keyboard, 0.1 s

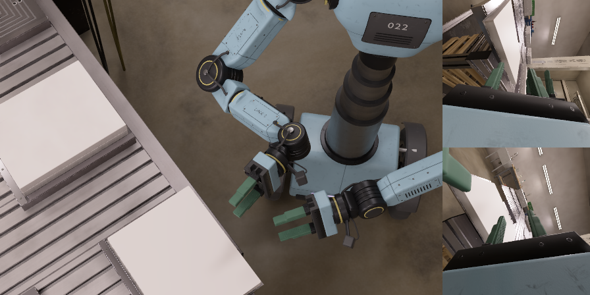R 22 1440 572, -65 5 -76, -17 -98 9, 46. L 123 1488 536, -95 18 -26, -26 -92 29, 50. Camera 1568, -1 89 45, 100 1 0

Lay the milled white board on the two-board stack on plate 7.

R> d3 f8 w1 i1 e3 j2 L> d7 r2 s6 i3 j4
